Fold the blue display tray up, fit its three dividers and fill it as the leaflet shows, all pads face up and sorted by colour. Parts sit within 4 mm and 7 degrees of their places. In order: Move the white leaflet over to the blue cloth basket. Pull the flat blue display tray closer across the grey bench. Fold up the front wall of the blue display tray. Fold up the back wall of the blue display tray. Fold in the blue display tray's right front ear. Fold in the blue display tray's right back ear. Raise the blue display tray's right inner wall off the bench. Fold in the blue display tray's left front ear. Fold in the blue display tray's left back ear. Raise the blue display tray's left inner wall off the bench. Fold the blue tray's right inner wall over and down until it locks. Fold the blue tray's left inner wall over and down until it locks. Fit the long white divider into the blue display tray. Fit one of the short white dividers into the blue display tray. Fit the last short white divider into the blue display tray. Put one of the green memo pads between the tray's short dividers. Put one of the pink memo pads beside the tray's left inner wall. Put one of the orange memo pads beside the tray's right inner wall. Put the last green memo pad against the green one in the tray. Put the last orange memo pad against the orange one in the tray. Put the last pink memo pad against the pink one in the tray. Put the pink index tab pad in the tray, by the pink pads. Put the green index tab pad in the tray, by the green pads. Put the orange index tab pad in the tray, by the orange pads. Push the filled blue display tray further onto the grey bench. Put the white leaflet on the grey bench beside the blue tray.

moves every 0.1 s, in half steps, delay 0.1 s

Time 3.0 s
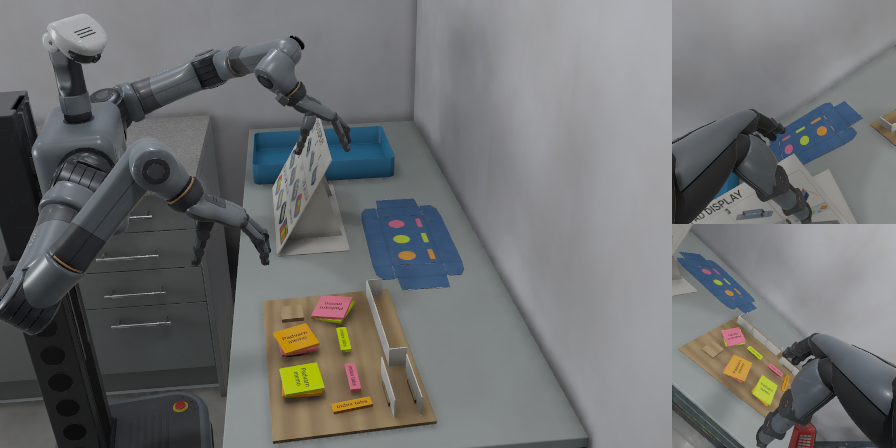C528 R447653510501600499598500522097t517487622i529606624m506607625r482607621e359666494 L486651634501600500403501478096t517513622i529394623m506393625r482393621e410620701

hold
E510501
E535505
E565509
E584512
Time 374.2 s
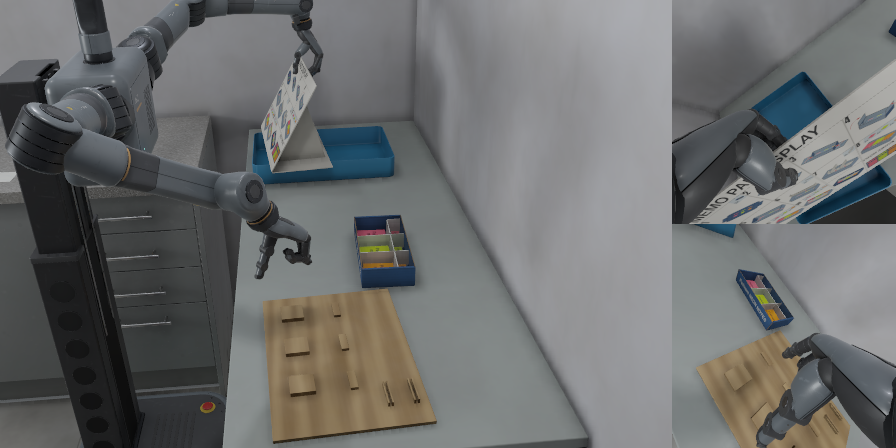C528 R469682546493600494585509551071t517487622i529605624m506543575r487540567e384590494 L467646783454589492413454485016t517472624i525440626m506437625r486438621e392585739

Lt500495500m500505500r501506500
Lt500495500m500505500r501506500
Lt500494500m500505500r500501499
Lt500494500m500506500r500500499
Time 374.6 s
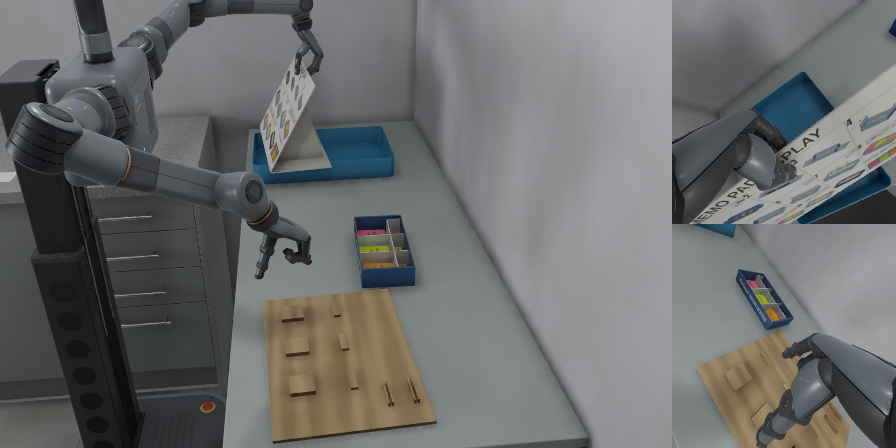C528 R469682546493600494585509551071t517487622i529605624m506543575r487540567e384590494 L467646783454589492413454485007t517466624i525441624m506443625r487445622e392585739

Lt500494500
Lm500501499
Lt501492497i500504499m500503498r500501500
Lt502484493i499508497m500506496r500502499
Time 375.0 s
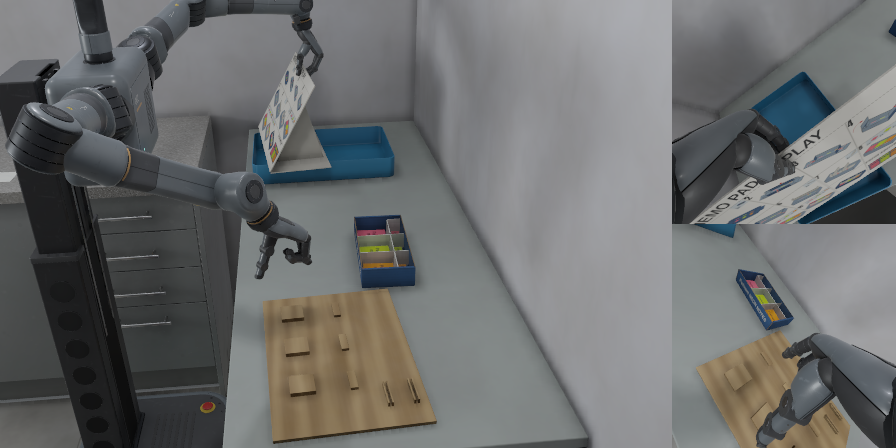C528 R469682546493600494585509551071t517487622i529605624m506543575r487540567e384590494 L467646783454589492413454485002t517462624i525441624m506445625r487444621e392585739

Lt502480491i499510496m500508496
Lt502482492m500509496r500503499
Lr500502499
hold
Lt502482493
hold
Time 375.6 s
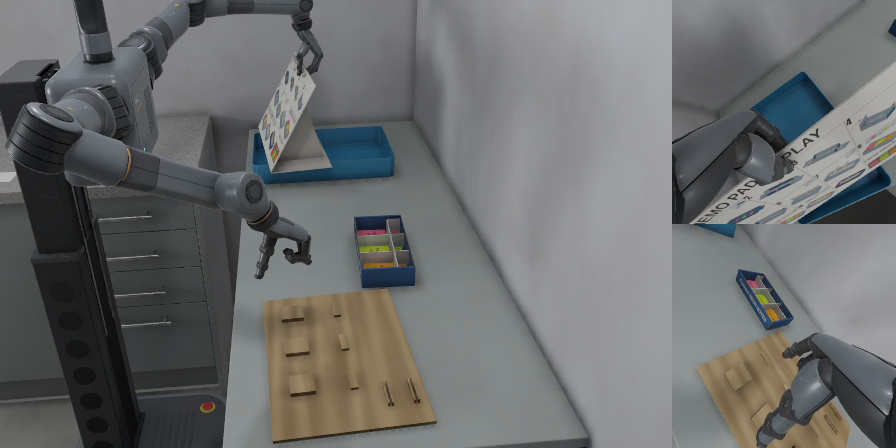C528 R469682546493600494585509551071t517487622i529605624m506543575r487540567e384590494 L467646784454589492413454485000t517459623i524445623m506445625r487445620e392585740

hold
L500496498
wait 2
L496496500
L474486497502498490500
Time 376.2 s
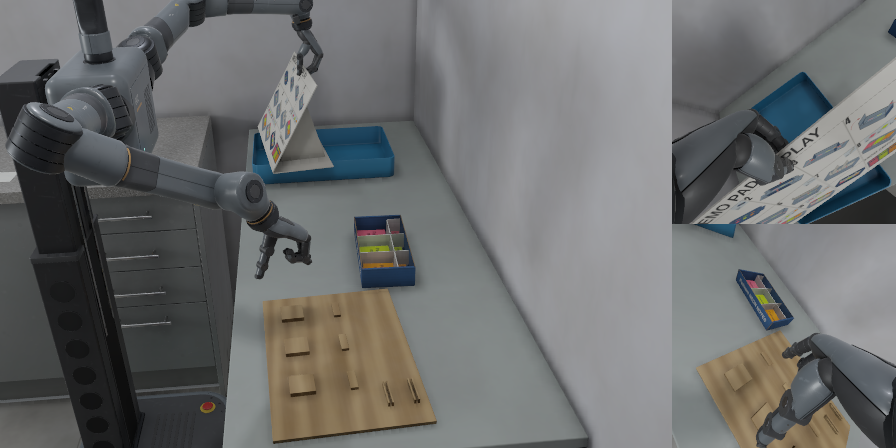C528 R469682546493600494585509551071t517487622i529605624m506543575r487540567e384590494 L467645783454589492413454485000t517459623i524445623m506445625r487445620e391585740

L448474492505498480500
L432470488505500474500
L436466486503500474500
L462458489503500478500
